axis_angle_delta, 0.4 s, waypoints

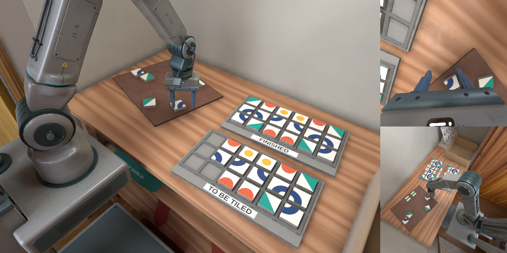R 476 -71 895, -1 -1 -100, -59 81 0, 60. Base. Camera -75 -561 1456, 57 47 -67, 64 -77 0

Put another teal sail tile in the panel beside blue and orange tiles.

position: 5.5 15.9 0.2; rotation: 0.01 0.01 1.00 21.9
base: 0.0 0.0 0.0
